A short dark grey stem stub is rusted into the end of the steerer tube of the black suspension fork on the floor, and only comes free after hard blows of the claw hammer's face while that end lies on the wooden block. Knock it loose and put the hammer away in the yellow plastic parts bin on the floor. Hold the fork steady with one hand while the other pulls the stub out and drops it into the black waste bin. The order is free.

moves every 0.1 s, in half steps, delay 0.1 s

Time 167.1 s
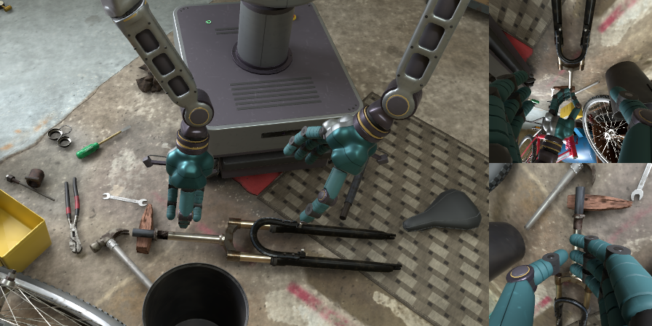C550 R480815465492596474496526597005t500479732i537513735m500513734r463513734e440633508 L559770465452588500501500400176t500603732i537399735m500399734r463399735e615587497

R490510503500500496500t500484500i500518500m500518500r500518500
R488512502500500496500i500513500m500513500r500513500
R486514503500500494500
R487514505500500494500
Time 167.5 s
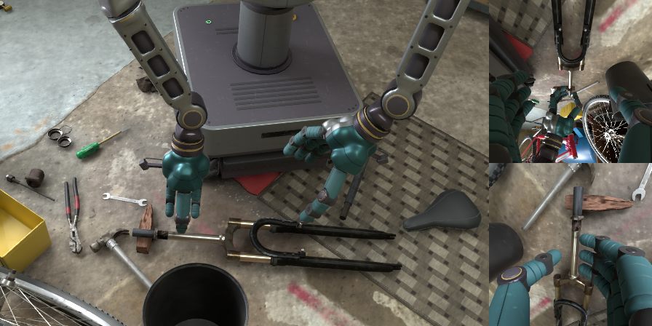C550 R478818465495596474497526597040t500464732i537533735m500533734r463532734e439634510 L559770465452588500501500400176t500603732i537399735m500399734r463399735e615587497

R485514505500500494500
R490514504500498494500
R488512502500498494500
R490510504500500494500
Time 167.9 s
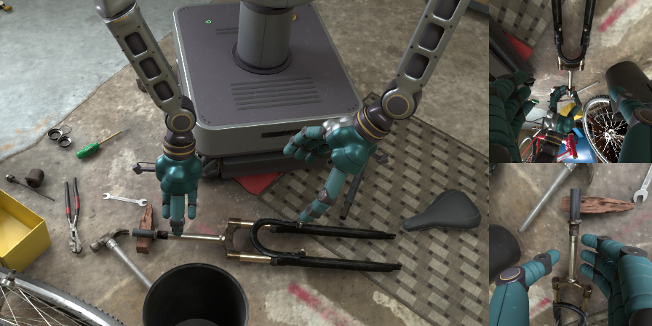C550 R476822466499597475497525597044t500462732i537534735m500535734r463534734e438636513 L559770465452588500501500400176t500603732i537399735m500399734r463399735e615587497

R488510504500500496500
R490510504500500496500
R492508503500500496500
R493506501500500496500
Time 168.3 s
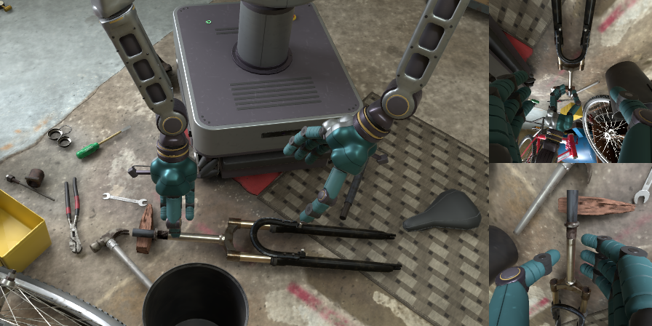C550 R474825467503597475498525597044t500462732i537534735m500535734r463534734e437638515 L559770465452588500501500400176t500603732i537399735m500399734r463399735e615587497

R495504502
R496508500499500497500
R497518497
R500532494
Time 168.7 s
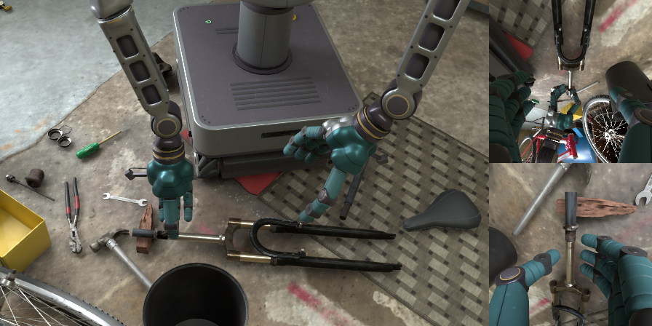C550 R473827466506597475499525597044t500462732i537534735m500535734r463534734e437639517 L559770465452588500501500400176t500603732i537399735m500399734r463399735e615587497

R503538493
R503534493
R500528494
R500518494
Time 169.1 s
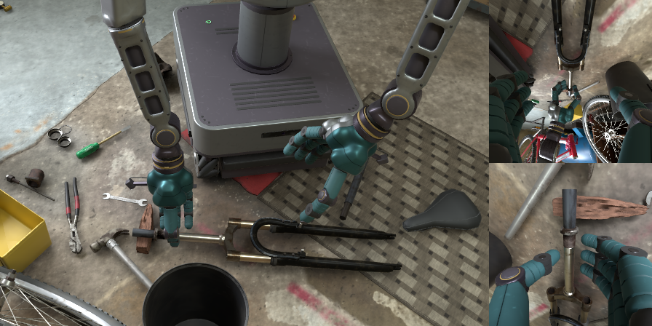C550 R473835465506597475499525597044t500462732i537535735m500535734r463534734e445646518 L559770465452588499501500400176t500603732i537399735m500399734r463399735e615587497

R502508496
hold
hold
Rt500504500i500496500m500496500r500497500
